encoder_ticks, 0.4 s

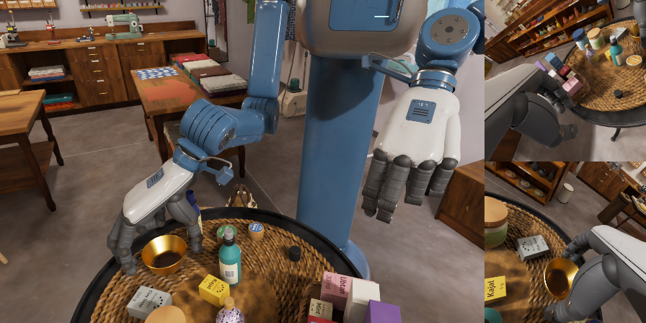R joints 17 1 2 97 154 88 -129, 751 -366 1064, 5 4 -100, 55 -84 -1, 109, tips 21 0 177, 34 130 178, 9 130 178, -14 57 89, -30 56 83. L joints 96 33 -118 118 40 -58 89, 661 33 1199, 0 0 -100, -95 31 0, 32, tips 21 -40 177, 34 -93 178, 9 -93 177, -14 -57 94, -30 -55 84. Torso joints 708. Camera 1130 -97 1536, -83 -22 -51, -24 97 -2
2236,2064,2074,3157,3797,3050,575,109,21,0,177,34,130,178,9,130,178,-14,57,89,-30,56,83,3138,2419,700,3395,2502,1391,3060,32,21,-40,177,34,-93,178,9,-93,177,-14,-57,94,-30,-55,84,708

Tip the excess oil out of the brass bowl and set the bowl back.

2236,2064,2073,3157,3797,3050,575,108,21,1,177,34,131,178,9,130,178,-14,56,92,-30,56,84,3138,2419,700,3395,2502,1391,3059,32,21,-40,177,34,-93,178,9,-93,177,-14,-57,93,-30,-55,84,708
